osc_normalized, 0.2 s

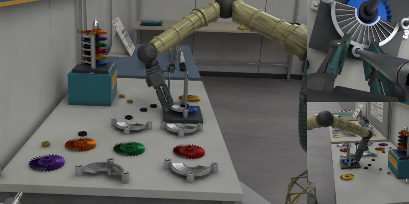R 686 -291 64, -41 -3 -91, -5 100 -1, 35. Base. Camera 637 1351 579, 6 -95 -30, -100 -8 3

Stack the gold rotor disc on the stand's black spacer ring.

[0.044, 0.004, 0.103, 0.000, 0.000, 0.000, 0.37, 0.000, 0.000, 0.000]
